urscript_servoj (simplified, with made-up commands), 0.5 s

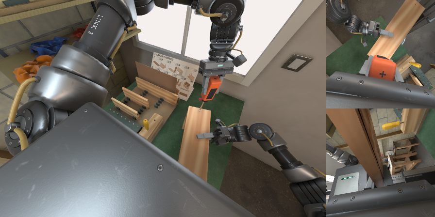R joints 48 23 -66 85 -69 49 107, 354 0 256, -63 78 0, 1 0 -100, 15. L joints 116 14 -106 93 -66 42 35, 483 54 431, -26 -23 -94, -65 76 -1, 42. Torso joints 877. Base. Head 34 55. Camera 108 40 761, 47 32 -82, 56 -83 0
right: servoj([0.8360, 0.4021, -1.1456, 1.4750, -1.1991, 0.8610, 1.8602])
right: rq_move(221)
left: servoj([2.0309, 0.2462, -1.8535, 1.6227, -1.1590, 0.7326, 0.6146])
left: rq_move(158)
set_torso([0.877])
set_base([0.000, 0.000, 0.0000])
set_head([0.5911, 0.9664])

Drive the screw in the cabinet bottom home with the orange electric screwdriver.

right: servoj([0.8351, 0.4021, -1.1438, 1.4692, -1.2000, 0.8709, 1.8615])
right: rq_move(255)
left: servoj([2.0173, 0.2390, -1.8647, 1.6225, -1.1544, 0.7171, 0.6040])
left: rq_move(181)
set_base([0.000, 0.000, 0.0001])
